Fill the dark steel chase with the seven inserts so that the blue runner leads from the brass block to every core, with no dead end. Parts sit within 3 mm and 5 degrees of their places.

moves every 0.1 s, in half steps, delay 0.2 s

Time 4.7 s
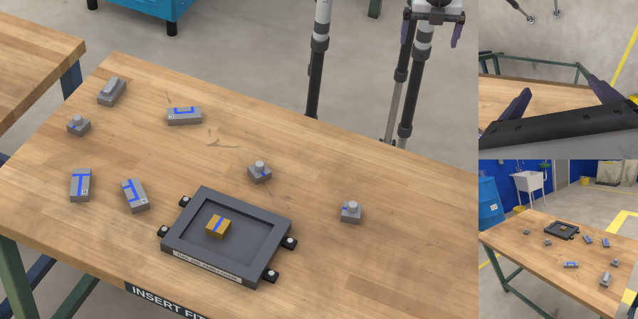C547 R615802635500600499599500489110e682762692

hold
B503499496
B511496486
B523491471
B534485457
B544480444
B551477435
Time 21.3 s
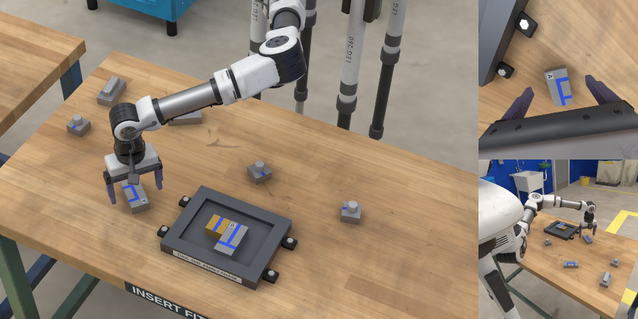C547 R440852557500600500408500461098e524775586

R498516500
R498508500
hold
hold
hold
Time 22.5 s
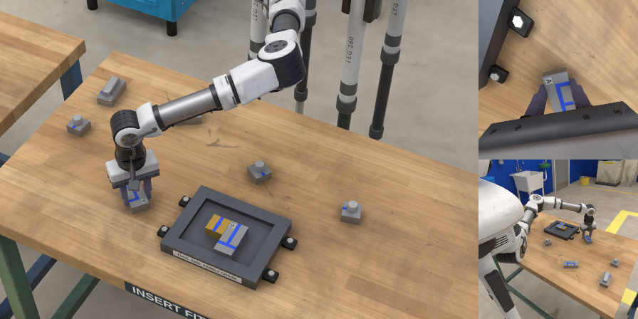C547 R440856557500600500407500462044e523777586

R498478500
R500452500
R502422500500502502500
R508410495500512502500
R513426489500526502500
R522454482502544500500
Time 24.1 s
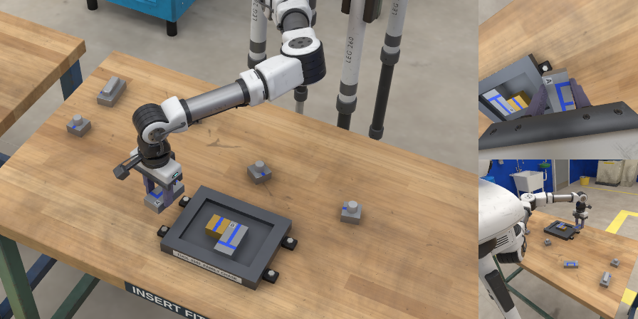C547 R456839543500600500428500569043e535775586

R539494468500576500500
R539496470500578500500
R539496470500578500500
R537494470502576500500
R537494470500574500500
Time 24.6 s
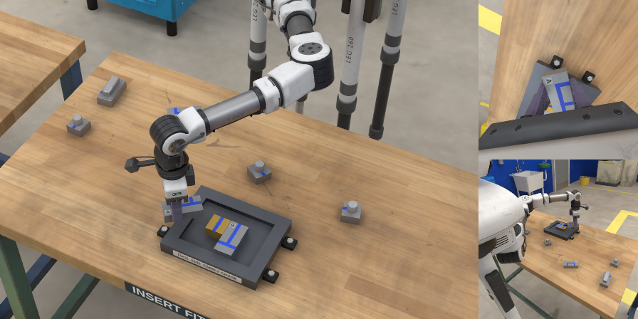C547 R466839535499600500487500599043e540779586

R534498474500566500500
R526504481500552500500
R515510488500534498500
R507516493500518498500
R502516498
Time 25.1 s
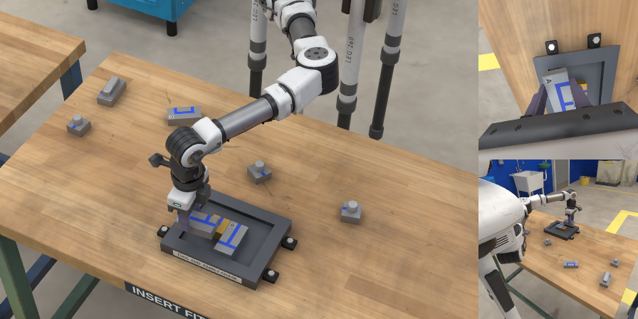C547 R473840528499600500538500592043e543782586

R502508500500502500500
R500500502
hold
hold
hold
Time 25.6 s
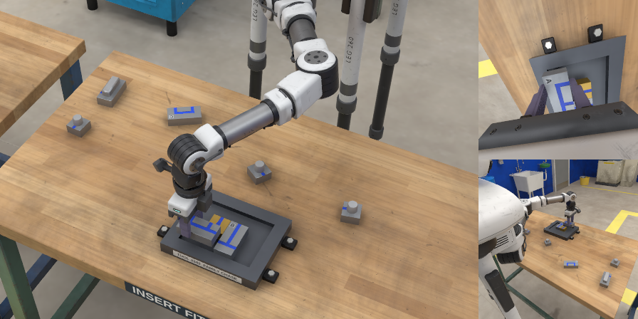C547 R474844527500600501546500589043e543784585

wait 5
R502496500498500498500
R502498500
R502502500498500500500
R502506500
R504506502
R506504501
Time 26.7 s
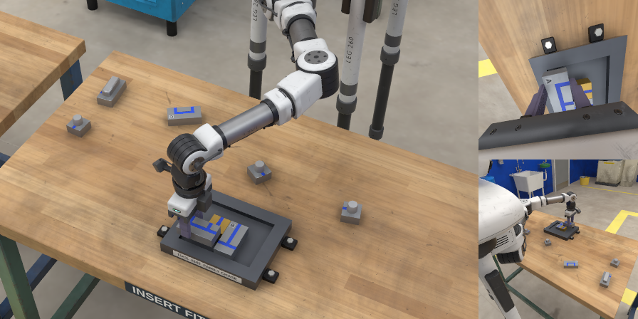C547 R474845527500600500546500589043e544784585

R508502503
R506504501
R502506502
R502508502
R502508502
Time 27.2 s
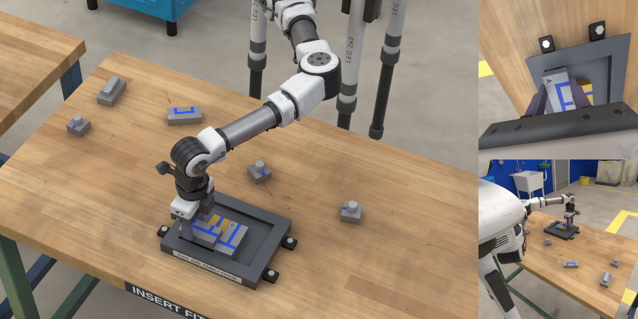C547 R475847528499600499546501589043e545785586

R500506500
R500506500
R500508500
R500508500
hold
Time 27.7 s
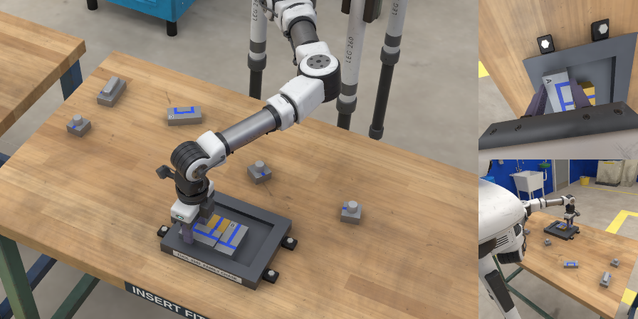C547 R475850528499600500546501589043e545787585

R500498500
hold
hold
R500496500
hold
hold
hold
R500494500
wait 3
R500500500500500500540
R500500500500500500540
R500500500500500500540
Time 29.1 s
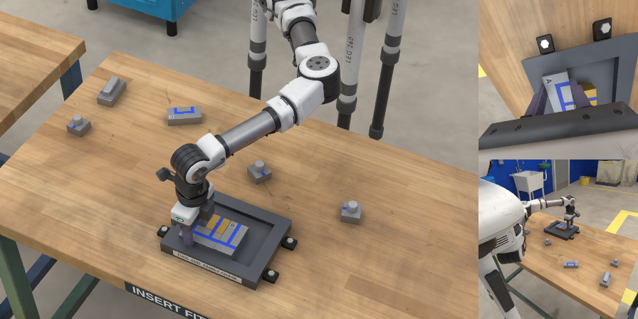C547 R475852527499600500546501589043e545787585

R500500500500500500540
R500500500500500500540
R500500502500500500540
R500500502500500500533
hold
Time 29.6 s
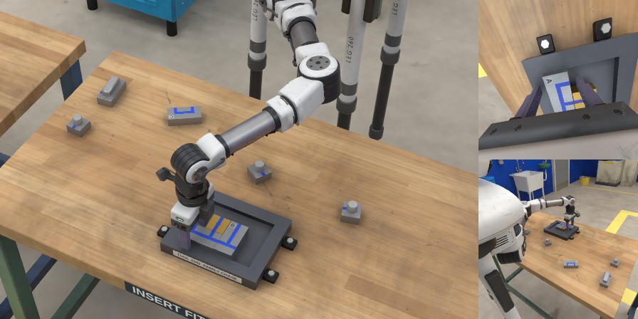C547 R475852527499600499546501589067e545787585

hold
hold
hold
R502490500
R502476500
R500456504500502500500
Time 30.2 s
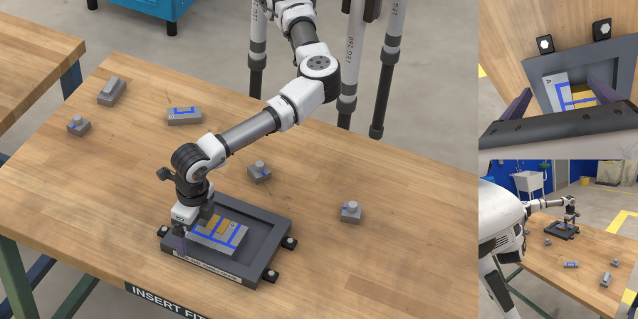C547 R475852528499600499546501589108e545787585

R499442510500504500500
R495452533500510500500
R492472559500516500500
R489492592502526500500
R486498614502532500500
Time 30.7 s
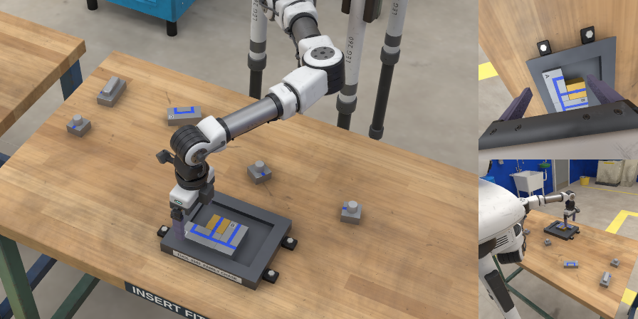C547 R475841532499600499550501587108e547782586

R483500632502538500500
R482500639500540500500
R482500641500540500500
R482500643502540500500
R482500643502540500500
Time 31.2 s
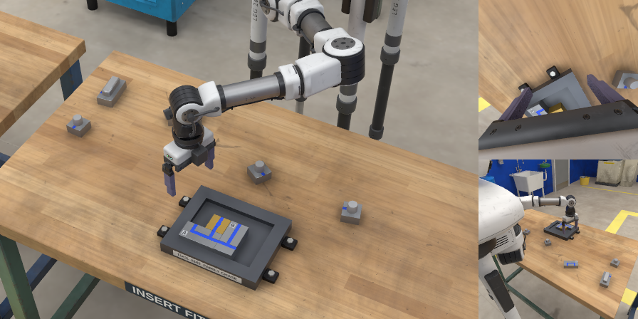C547 R472841562499600499573501568108e558778590

R482500643502540500500
R480500641502540500500
R480500641502540500500
R480502641502540500500
R482504637502538500500
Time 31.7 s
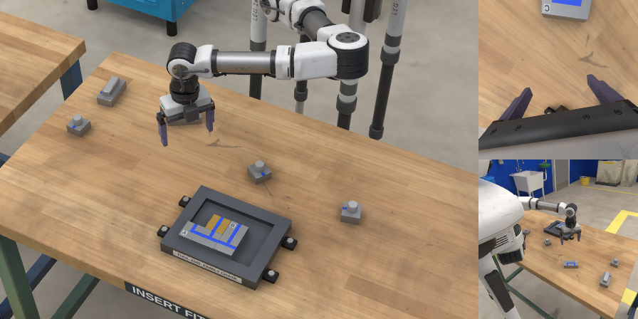C547 R469841598500600499592501539108e559776591

R484520618502532500500
R487538592500526500500
R492544559502518500500
R495538531
R497524512
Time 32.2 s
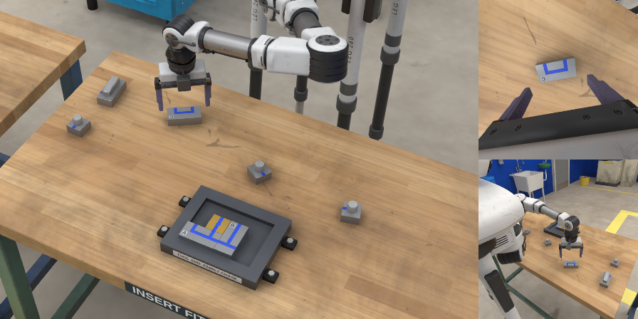C547 R466846627500600499599500512108e548775588

R498512502500500500500
R500504500
hold
hold
hold
hold
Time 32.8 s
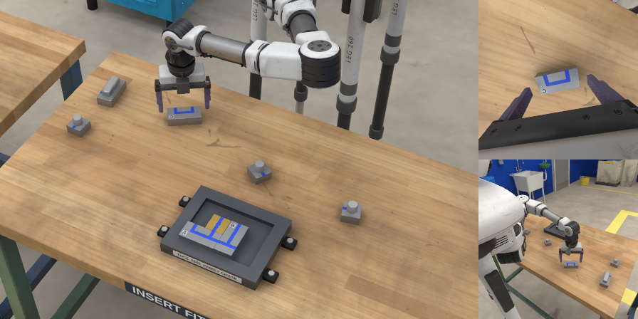C547 R466850629500600500599500510108e544778587

R500500498
R500502496
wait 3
R500506500
R500516500
R500524500
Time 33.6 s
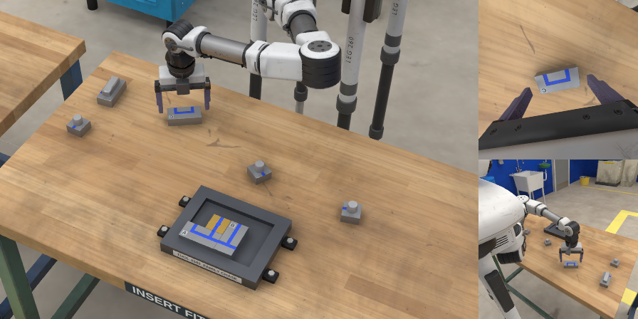C547 R466851629500600500599500510108e544778587

R500528502500502500500
R500524500
R500516500
R500508500
hold
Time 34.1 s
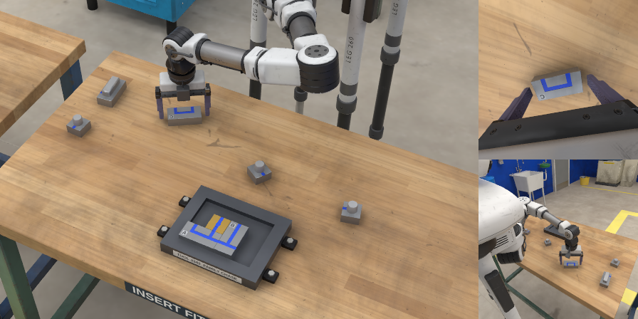C547 R466856629500600500600500509108e543780586

hold
hold
R500500500500500500468
hold
hold
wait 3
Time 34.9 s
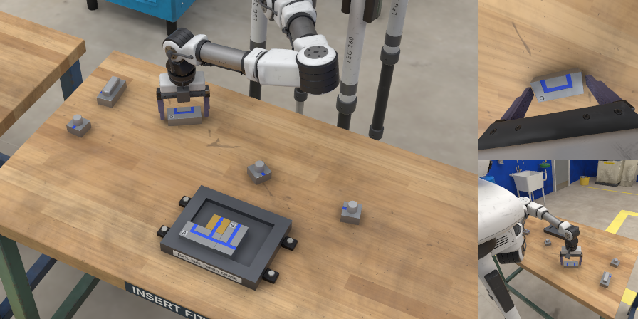C547 R466857629500600500600500509095e543781586

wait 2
R500492498500498500500
R502476496500496500500
R507448485500488500500
R515418466500474500500
R526410443500454500500
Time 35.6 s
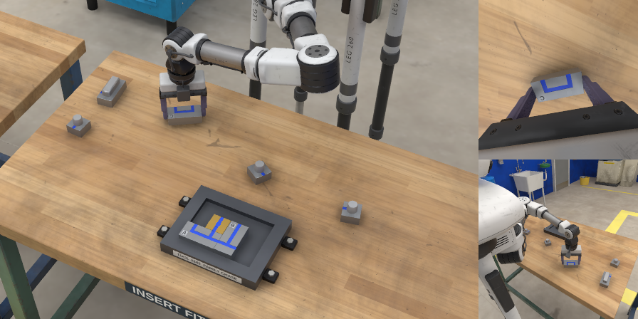C547 R466855628500600500599500511087e544780586

R538428422500438500500
R547456409498426500500
R550480402498422500500
R550492400498420500500
R550496400500418500500
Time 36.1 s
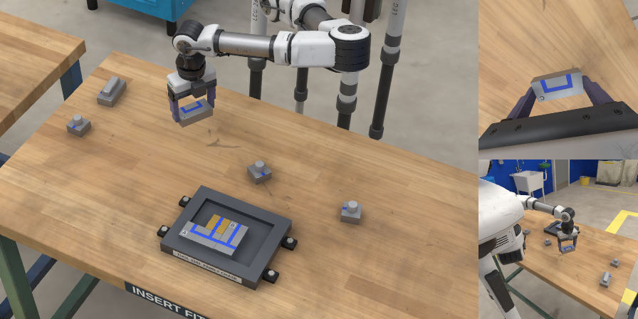C547 R474839611500600500583500556087e560772593

R550496400500418500500
R550496400500420500500
R550496400498420500500
R548494401498420500500
R548494401498420500500
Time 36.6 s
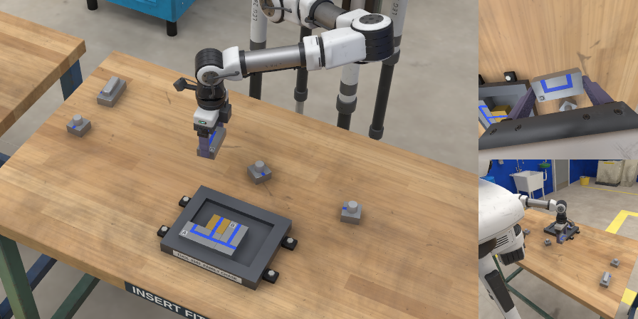C547 R486839585500600501526499596087e573770600

R548494401500420500500e509502505
R550496400500420500500
R550496400498420500500
R548496403498420498500
R547494405498422498500
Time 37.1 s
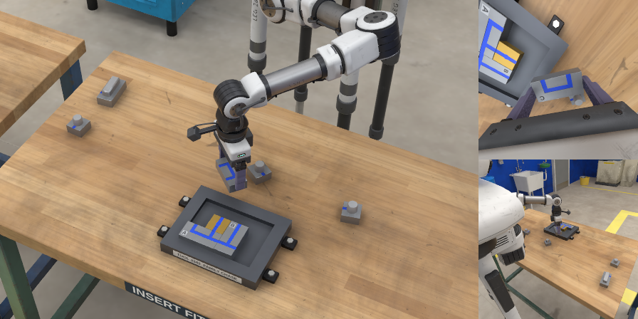C547 R496839562500600501463499593087e577770602

R542498415498430500500
R533502432498444500500
R520510456500464500500
R510516477500482500500
R501516492500494500500
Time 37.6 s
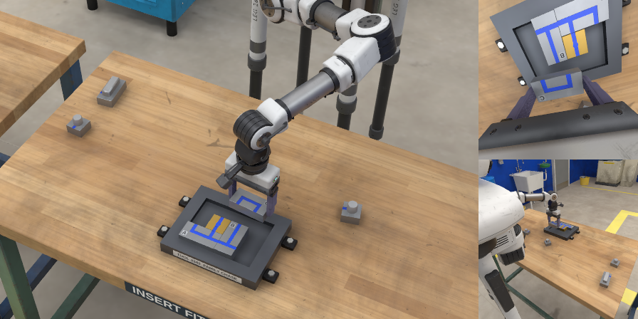C547 R507840538500600500413500550087e574770600

R500508500
R498500502
hold
hold
hold
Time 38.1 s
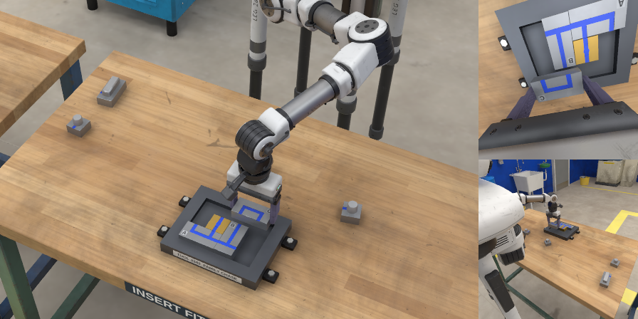C547 R508843536500600500411500546087e573772598

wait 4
R500496502
R500502502498500500500
R500506502
R500508502
R500506500
R498506498
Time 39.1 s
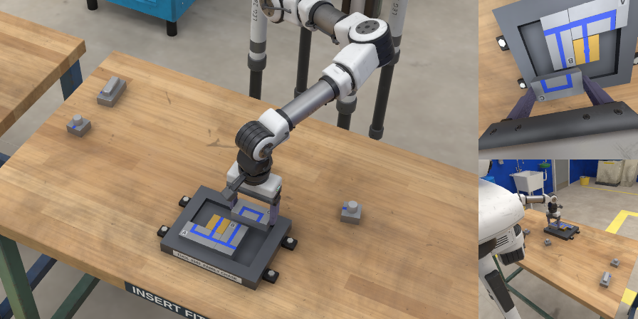C547 R508845537500600500411500546087e573773598

R498504496
R498504496
R500506498
R500506500
R500508500
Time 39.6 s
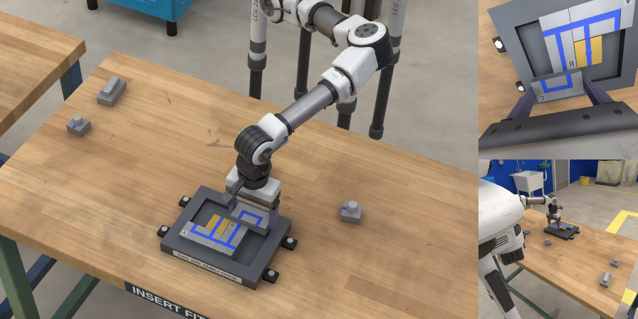C547 R507848536500600500411500546087e573774598

R502506500
R504506500
R504506500
R502508500
R500506500
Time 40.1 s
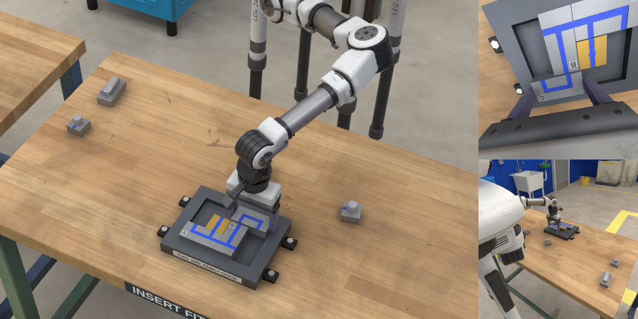C547 R508851536500600500411500546087e573776597

hold
hold
R500502500500502498514
hold
hold
hold
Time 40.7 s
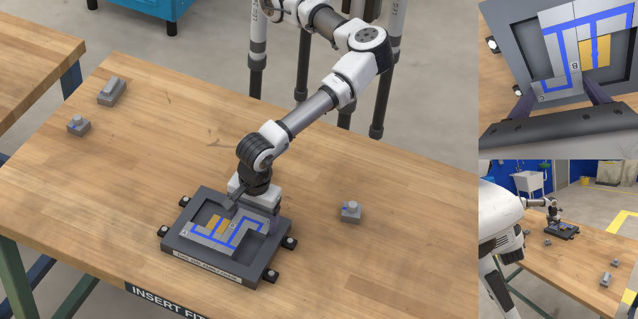C547 R508852536499600500411500546087e573777597

hold
hold
R502496502
R500484502
R500466502
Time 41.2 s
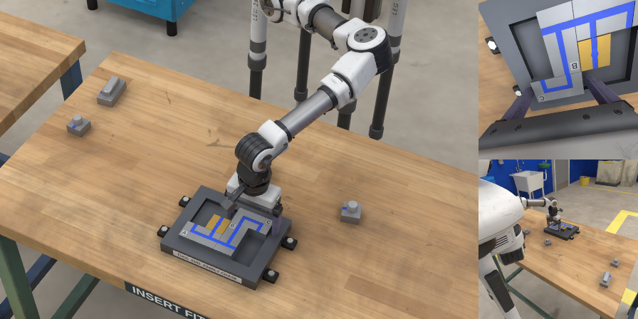C547 R508852536500600499412500547101e572777597

R501446510500504500500
R503440526500510500500
R503454552500520500500
R504476578500530502500
R509492606502540500500
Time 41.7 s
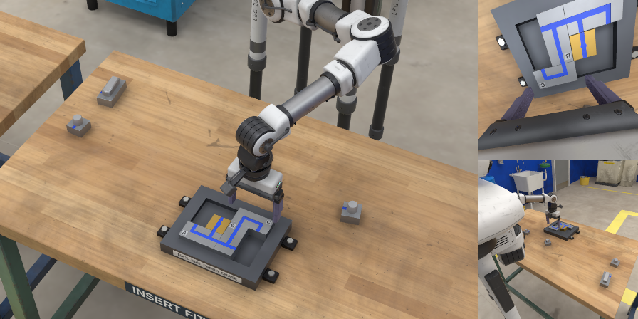C547 R508843538500600499413501549101e574772599

R510498622502548500500
R509500626502550500500
R508504618502546500500
R506510596502536500500
R505516568502526500500
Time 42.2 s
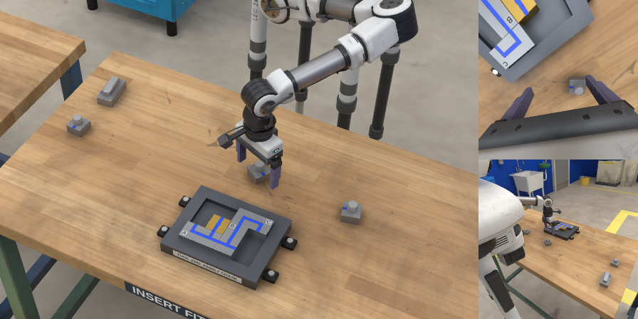C547 R511840567500600499438501579101e587766611

R502522536502516502500
R500522516
R500516504
R500508502
hold
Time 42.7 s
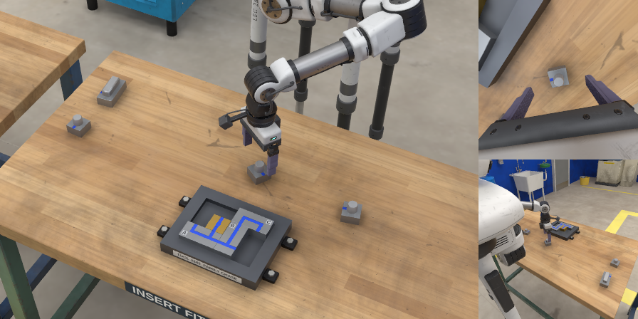C547 R512844579500600500452500588101e593767617

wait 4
R500500498
hold
hold
hold
R502510500500500498460
